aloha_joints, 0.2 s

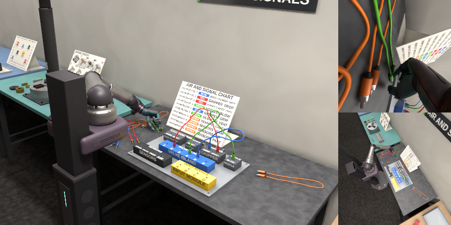R joints -60 95 -51 59 1 60 53, 567 144 820, -31 -70 -65, 91 -41 0, 13, tips 15 27 124, 15 67 125, 6 43 73, -10 40 66, -22 39 60. Torso joints 782. Base. Camera -748 -1126 1726, 69 61 -40, 67 -74 2
[-1.041, 1.650, -0.895, 1.034, 0.024, 1.050, 0.922, 0.14, 0.015, 0.027, 0.124, 0.015, 0.067, 0.125, 0.006, 0.043, 0.073, -0.010, 0.040, 0.066, -0.022, 0.039, 0.060, 0.782, 0.000, 0.000, 0.000]

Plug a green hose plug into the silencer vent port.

[-1.048, 1.655, -0.892, 1.041, 0.025, 1.045, 0.930, 0.13, 0.015, 0.027, 0.124, 0.015, 0.066, 0.125, 0.006, 0.043, 0.074, -0.010, 0.040, 0.066, -0.021, 0.039, 0.059, 0.782, 0.000, 0.000, 0.000]
